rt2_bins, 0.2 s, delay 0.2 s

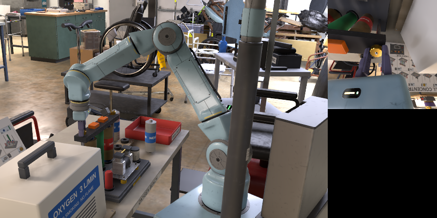R 531 201 240, -1 0 -100, -64 77 0, 25. Base. Camera -420 925 735, 59 -74 -32, -77 -64 4

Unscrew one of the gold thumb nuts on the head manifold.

0 128 124 128 128 128 211 178 128 128 128
